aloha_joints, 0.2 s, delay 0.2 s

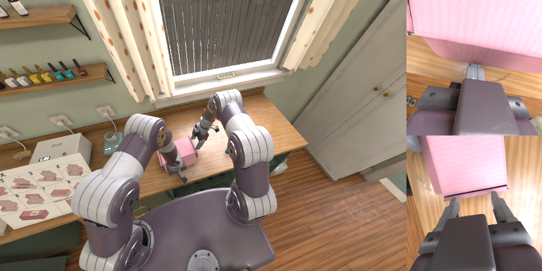R joints 3 36 42 70 36 40 -127, 476 -123 74, -3 38 -92, 100 8 0, 70. L joints -33 35 41 99 -66 4 104, 346 18 21, 10 1 -100, 9 -100 0, 0. Torso joints 809. Base. Camera 9 -23 815, 55 -18 -81, -31 -95 0
[-0.576, 0.607, 0.709, 1.721, -1.153, 0.066, 1.817, 0.00, 0.045, 0.637, 0.740, 1.230, 0.636, 0.694, -2.223, 0.74, 0.809, 0.000, 0.000, 0.000]

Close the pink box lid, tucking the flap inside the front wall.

[-0.548, 0.717, 0.453, 1.858, -1.100, 0.066, 1.736, 0.00, 0.038, 0.651, 0.745, 1.226, 0.631, 0.674, -2.217, 0.74, 0.808, 0.000, 0.000, 0.000]
